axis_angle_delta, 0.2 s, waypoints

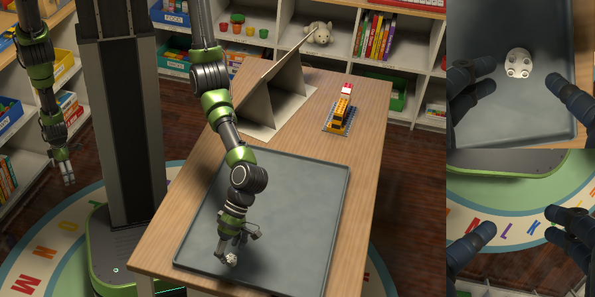R -77 -253 577, 38 8 -92, 90 19 39, 45, tips 0 -32 145, 12 30 147, -12 30 147. L 608 199 840, 0 0 -100, 62 -78 0, 46, tips 0 32 145, 12 -30 146, -12 -31 146. Base. Camera 1472 -67 1989, -73 20 -65, 26 97 1

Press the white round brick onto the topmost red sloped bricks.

right position: 0.0 0.0 0.0; rotation: -0.30 -0.95 -0.01 0.1; gripper: 4.5; thumb: 0.0 -0.1 0.0; index: 0.0 0.0 0.0; middle: 0.0 0.0 0.0
left position: -0.1 0.0 0.0; gripper: 4.6; thumb: 0.0 0.0 0.0; index: 0.0 0.0 0.0; middle: 0.0 0.0 0.0
base: 0.0 0.0 0.0
